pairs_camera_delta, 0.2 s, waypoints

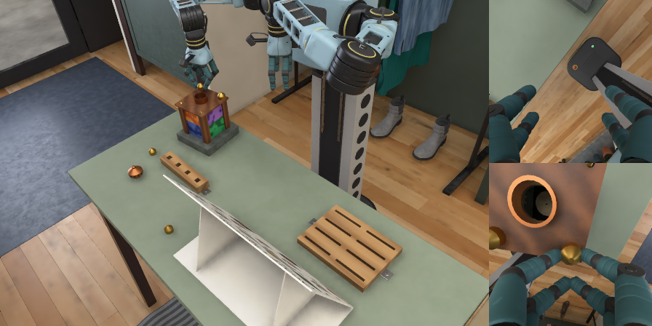R -133 -267 1388, 10 72 69, -87 -27 41, 18, tips 18 -16 131, 19 18 131, -19 6 127, -19 -6 127. L 106 -250 1212, 10 73 67, 17 -68 71, 79, tips 19 48 131, 19 -48 131, -19 -48 131, -19 48 131. Base. Camera 895, -10 -73 -67

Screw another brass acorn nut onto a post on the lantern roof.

R: position x=+7 y=+5 z=-7 rotation rx=+3.5 ry=+26.8 rz=+24.6 grip=-15 thumb thumb_x=+0 thumb_y=+12 thumb_z=-5 index index_x=+0 index_y=-22 index_z=-9 middle middle_x=+0 middle_y=-8 middle_z=-4 ring ring_x=+0 ring_y=+9 ring_z=-4 | L: position x=+0 y=+0 z=+0 grip=+1 thumb thumb_x=+0 thumb_y=+0 thumb_z=+0 index index_x=+0 index_y=+0 index_z=+0 middle middle_x=+0 middle_y=-1 middle_z=+0 ring ring_x=+0 ring_y=+1 ring_z=+0 | base forward=+0 left=+0 turn_left=+0.0
